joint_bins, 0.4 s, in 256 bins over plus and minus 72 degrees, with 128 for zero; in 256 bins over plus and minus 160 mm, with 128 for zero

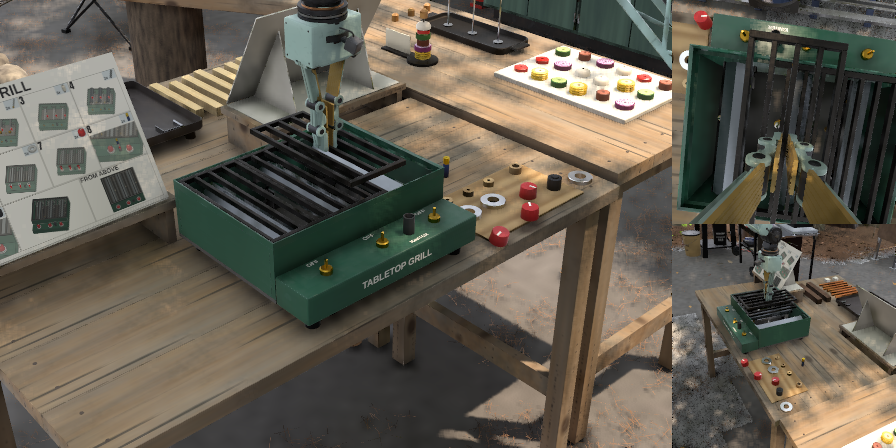R joints -11 43 82 1 55 10, 900 171 230, -1 1 -100, 0 100 1, 7. Torso joints 148. Base. Camera -402 1243 1043, 66 -55 -51, -65 -76 -2

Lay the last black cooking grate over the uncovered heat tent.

138 130 128 128 126 117 0 128 128 128 128
